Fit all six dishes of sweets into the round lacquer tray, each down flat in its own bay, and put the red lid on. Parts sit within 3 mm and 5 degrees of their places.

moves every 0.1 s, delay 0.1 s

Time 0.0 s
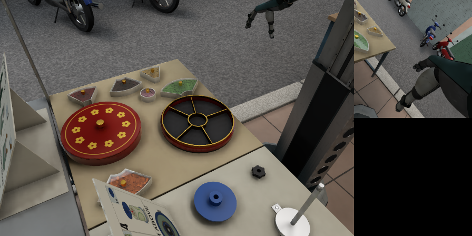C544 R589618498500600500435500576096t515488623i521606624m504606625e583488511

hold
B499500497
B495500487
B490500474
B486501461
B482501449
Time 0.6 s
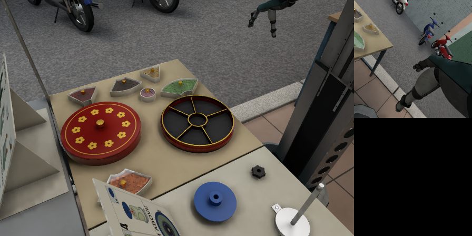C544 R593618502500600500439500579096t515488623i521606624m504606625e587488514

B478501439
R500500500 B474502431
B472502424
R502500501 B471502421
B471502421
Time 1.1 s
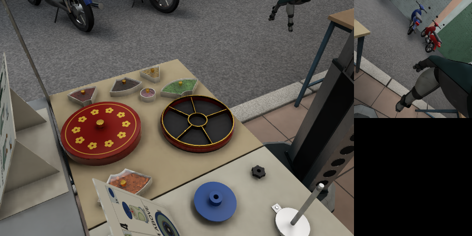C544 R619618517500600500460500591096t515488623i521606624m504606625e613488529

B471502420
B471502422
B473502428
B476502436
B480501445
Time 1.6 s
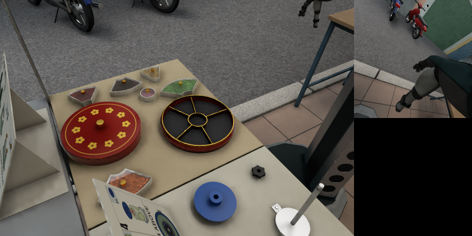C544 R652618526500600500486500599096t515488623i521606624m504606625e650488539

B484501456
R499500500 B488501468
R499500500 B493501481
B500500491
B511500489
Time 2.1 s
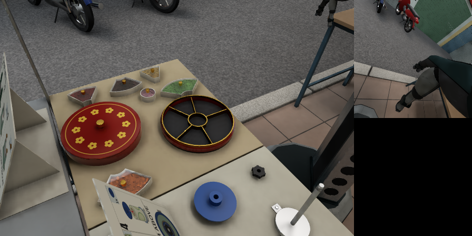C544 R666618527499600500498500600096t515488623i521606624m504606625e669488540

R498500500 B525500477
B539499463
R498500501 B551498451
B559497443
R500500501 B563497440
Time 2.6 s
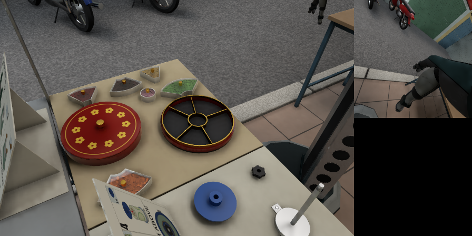C544 R658618535499600500509500600096t515488623i521606624m504606625e664488547

B563497441
B560497445
R501500500 B552498451
B541498462
B527499475
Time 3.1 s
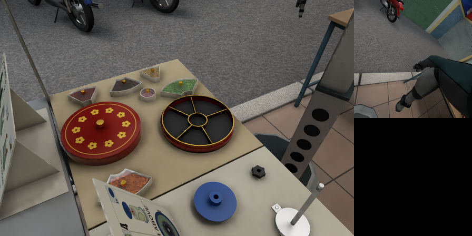C544 R647618552500600500528500596096t515488623i521606624m504606625e655488562

B512499489
B504500503
B504500514
R499500500 B507500524
B511500533
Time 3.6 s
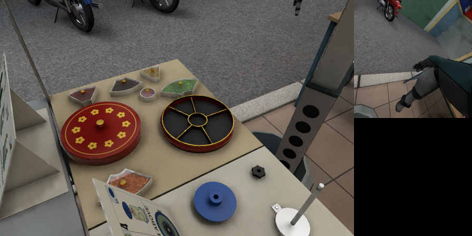C544 R644618555499600500529500596096t515488623i521606624m504606625e652488567

B515500541
B518500549
B520501557
R499500500 B523501564
B525501570
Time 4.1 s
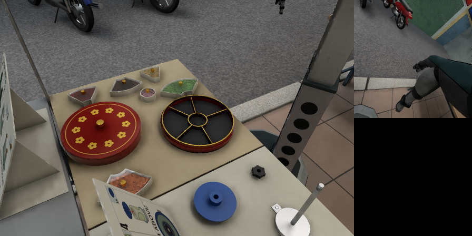C544 R624618560499600500512500599096t515488623i521606624m504606625e632488572

B527502575
B529502580
B530502582
B531502585
B532502588
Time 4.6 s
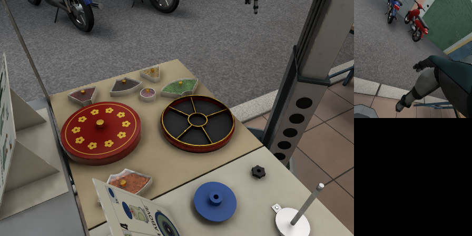C544 R590618560499600500485500599096t515488623i521606624m504606625e596488574

B532502588
R499500499 B531503587
B531503586
B530502582
B529502577
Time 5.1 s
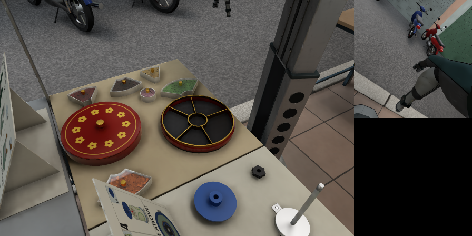C544 R554618548499600500455500589096t515488623i521606624m504606625e555488563

B527502574
B525502569
B522502561
B520501553
B517501545
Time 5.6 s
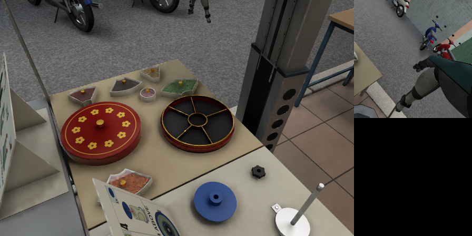C544 R528618532500600500435500576096t515488623i521606624m504606625e525488546

B514501538
R501500501 B511501530
B507501520
B504500510
hold
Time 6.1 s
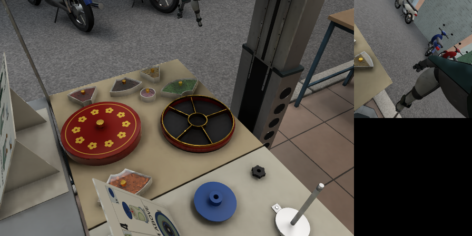C544 R519618523500600500427500568096t515488623i521606624m504606625e512488535

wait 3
Ri501500500
Ri502500500m501500500
Rm502500500
Rm502500500
hold
Ri501500500
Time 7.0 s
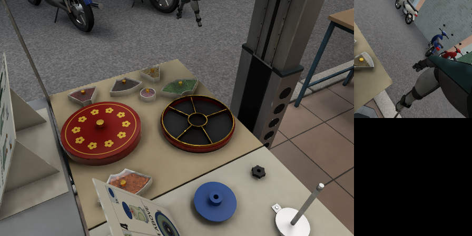C544 R519618522500600500427500568096t515488623i524605624m506606625e511488534

hold
Rt500501500i501499500m500499500
R493502499500498500500t500511501i500485501m500488500
R483506496500494500500t500512501i500485501
R474511485500489500500t500515501i500487500m500488500
R470517471500483500500t500513500i500489500m500488500
R471521458500480500500t500513500i500488500m500488500
R475522451500479500500t500513500i500488500m500488500
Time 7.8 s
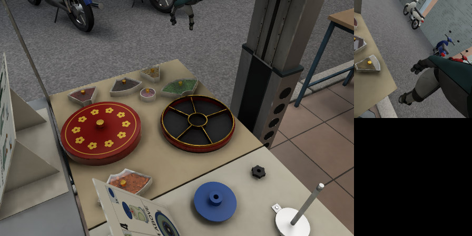C544 R510623517500600500418500557071t515504624i524588625m506592625e503490526

R477522449500479500500t500512500i500488500m500488500
R477523449500479500500t500510500i500488500m500488500
R475524449500479501500t500509500i500493500m500488500
R474524449500480501500t500508500i500495500m500495500
R472524450499482500500t500503500i500497500m500495500
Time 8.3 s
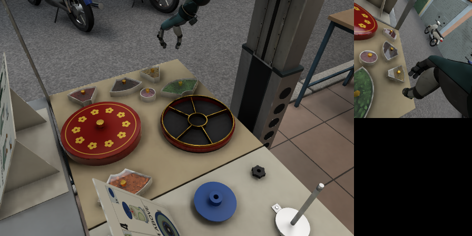C544 R497635493500600500403500523035t515521624i524570625m506573625e489502499

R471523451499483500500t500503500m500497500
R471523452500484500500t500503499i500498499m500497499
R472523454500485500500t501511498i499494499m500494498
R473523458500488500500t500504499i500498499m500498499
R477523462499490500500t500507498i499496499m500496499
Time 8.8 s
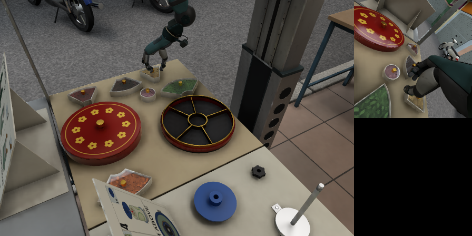C544 R483647469500600501400500493023t515528624i524566625m506567625e486509473

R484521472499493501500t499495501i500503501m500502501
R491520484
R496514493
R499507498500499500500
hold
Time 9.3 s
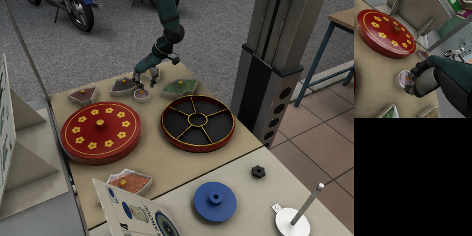C544 R475658457500600500402500482024t515527624i523566625m506566625e488518464

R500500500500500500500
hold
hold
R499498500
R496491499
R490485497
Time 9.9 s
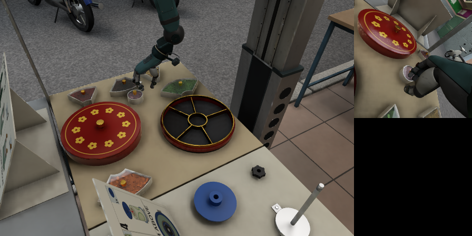C544 R475658457500600500402500482024t515527624i523566625m506566625e488518464

R476489494
R464498492
R470508494
R485513497
R497511499
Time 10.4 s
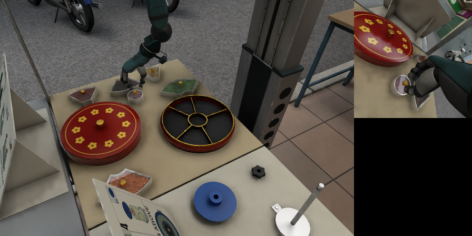C544 R463655455500600500402500482025t515527624i523566626m506566625e488514463

hold
R500501500
hold
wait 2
R501501500
R500504500
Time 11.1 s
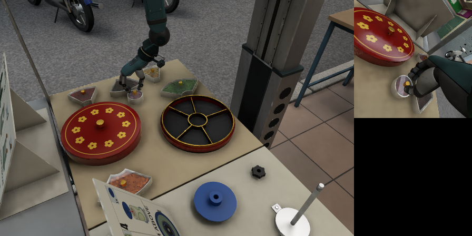C544 R462658455500600500402500482025t515527624i523566626m506566625e488517463

R500505500
R500506501
R500505500
R500505500
R500504500t500505500i500495500m500496500
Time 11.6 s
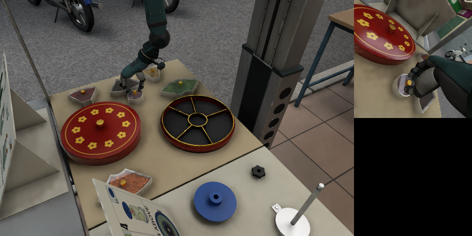C544 R462661455500600500402500482025t515527624i523566626m506566625e488520463

R501504500
R500503500i500494500m500496500
Rt500504500i500494500m500496500
Rt500504500i500494500m500496500
Ri500494500m500495500
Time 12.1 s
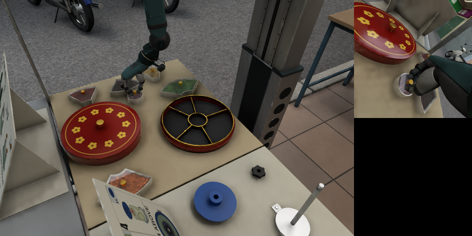C544 R463662455500600500402500482013t515532624i523559626m506561625e488521463

Rt500499500m500495500
Ri500499499m500495500
Rt501505499i500497499m500500499
Rt501511497i499496498m500499498
Rt501513497i499495499
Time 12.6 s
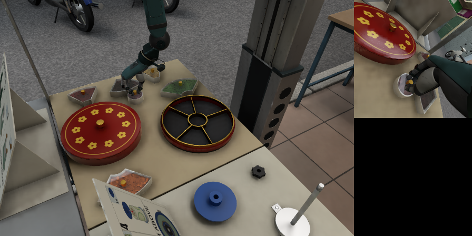C544 R462662455500600500402500482009t515532625i524556626m506557625e488521463

Rm500497498
Rt501509497i499494498
R500493500m500495498
R500482500t502509497
R506472497500498500500t502510497
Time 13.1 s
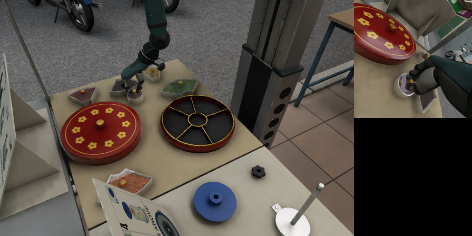C544 R462660455500600500402500482007t515534624i524555626m506558625e488521463

R518468490500496500500
R531473482500494500500t502512497i498494498
R542484476500491500500t502513496i498493497m500495498
R549494471500488500500
R553499469500487499500
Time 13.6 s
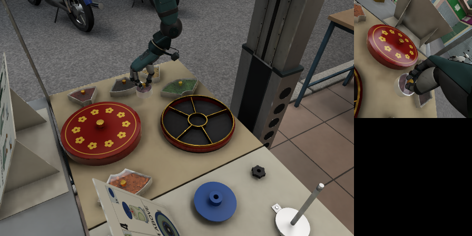C544 R476648447499600500404500471007t515535624i524555626m506558625e489509457

R554500468500486499500
R555500467500484500500
R555500467500483500500
R555500467499482499500
R553501468499481499500
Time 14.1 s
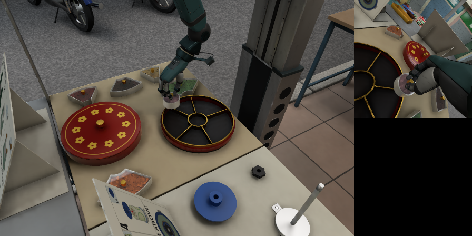C544 R503648432500600500416500446007t515535624i524555625m507558625e498512436

R550501470500481500500
R542503475500484500500
R530505482499488499500
R518506489499493499500
R508503494
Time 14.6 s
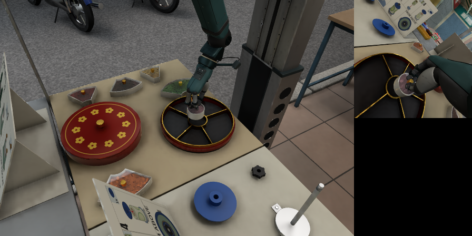C544 R523650420500600500433500426007t515535624i524555625m507558625e513517417

hold
R501500499
hold
hold
hold
R500501500
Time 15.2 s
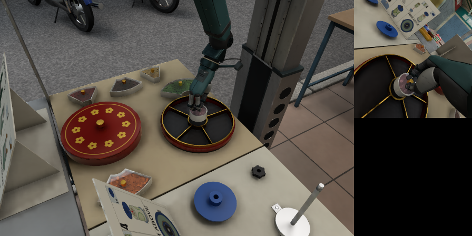C544 R525650419500600500434500425007t515535624i524555625m507558625e516518415

R500503501
R501505501499501500500
R501506501
R501506501499501500500
R500505501
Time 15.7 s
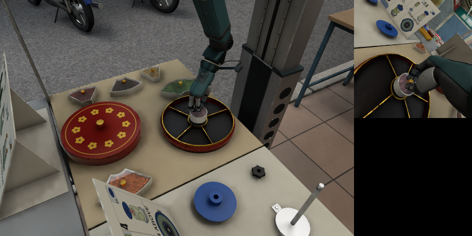C544 R525653419500600499433499425007t515535624i524555625m507558625e516520415

R500505500
R500505500
R500505500
R500504500
R500504500
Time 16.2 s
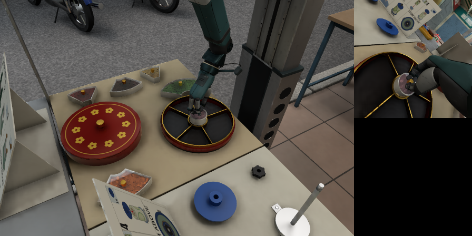C544 R525655419500600498433499426007t515535624i524555625m507558625e516523415

R500505500
R500505500
R500505500
R500505500
R500505500
